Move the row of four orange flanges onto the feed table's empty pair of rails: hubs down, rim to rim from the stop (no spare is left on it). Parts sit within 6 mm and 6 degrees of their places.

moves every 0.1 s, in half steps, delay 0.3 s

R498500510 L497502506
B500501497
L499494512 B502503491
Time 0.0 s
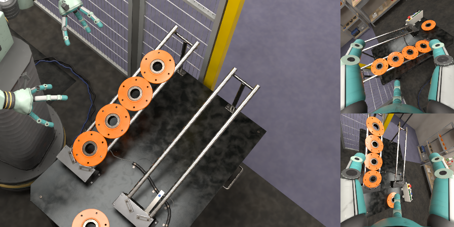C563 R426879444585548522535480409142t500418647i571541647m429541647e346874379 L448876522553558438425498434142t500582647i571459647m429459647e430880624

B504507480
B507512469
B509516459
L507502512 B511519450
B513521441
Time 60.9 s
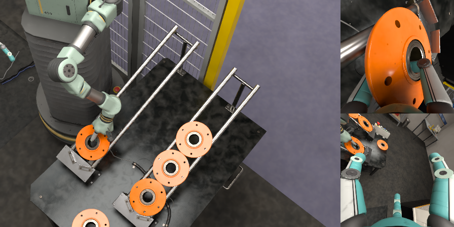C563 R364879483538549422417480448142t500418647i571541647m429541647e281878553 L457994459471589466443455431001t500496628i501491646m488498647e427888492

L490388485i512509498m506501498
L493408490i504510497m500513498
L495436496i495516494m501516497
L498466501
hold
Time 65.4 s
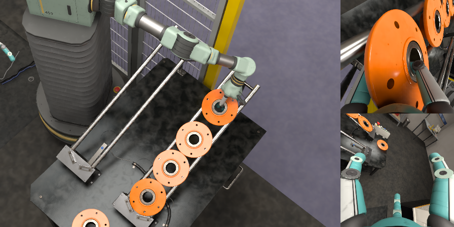C563 R364878483538549422417480448142t500418647i571541647m429541647e281879554 L595956489471589465443454431010t500488621i512500643m484498648e545881521

Lm510498497
Lt500504507i499500500m507500497
Lt500513510
Lt500512507i500501499m502501499
Lt500518508i500503499m502502499
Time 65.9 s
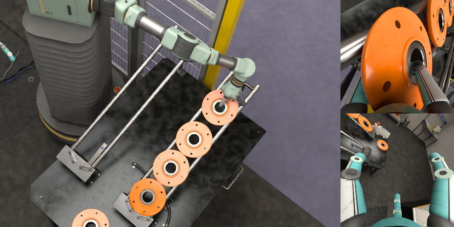C563 R364879483538549422417480448142t500418647i571541647m429541647e281879554 L595957489471589465443455431007t500489622i512499644m490494647e545882521

Lt500523508i499504499
Lt500527512i495503501m502504499
Lt500528509i491502500m501504499
Lt500525503i490500500m500503500
L494496506t500525500i490500499m499502500
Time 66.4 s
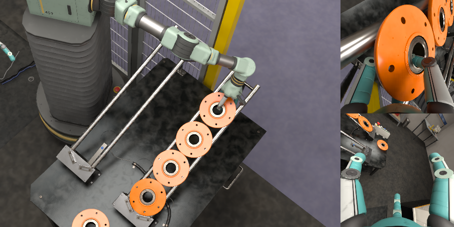C563 R364878483538549422417480448142t500418647i571541647m429541647e281879554 L595957490472589466443455431016t500526644i513498645m492495646e545881521

Lt500519500i494500499m498500501
hold
L492502502t500505502i510501500m501498500
Lt500504501i512505499
L493496504t500504501i514506499
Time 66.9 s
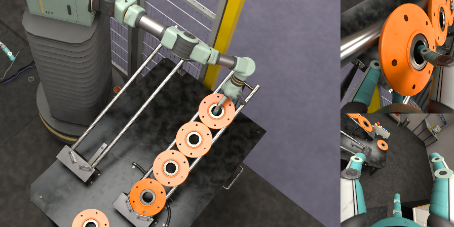C563 R364878483538549422417480448142t500418647i571541647m429541647e281879554 L595957490472590466443456431035t500560648i504495646m490496647e545881521

L492498502t500507501i503500500
L492492502t500509500i496496500
Lt500512499i488494500
L489500501t500518497i493497500
L488502499t500521494i498501500
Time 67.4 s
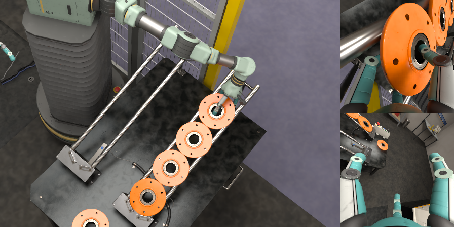C563 R364878483538549422417480448142t500418647i571541647m429541647e281879553 L596957491472589465444455431041t500561650i515498646m491495647e545882521

L490500498t500525492i502502500
L497492506503502496500t500525491
L507484517506504494500t500522492
L519476531510502490500t500508497
L528468544512502489500t500497503i500499501
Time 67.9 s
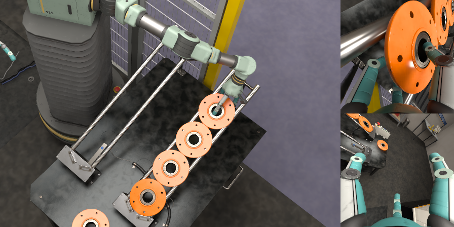C563 R365878483538549422417480448142t500418647i571541647m429541647e281879554 L597957492471589465444455430051t500581645i509496646m491495647e545882522

L527454542514500488500t500495504i499499500
L520438533516500487500t500497503
L501422511513502482500i499500500
L479410495508504477500
L461406482501506472500
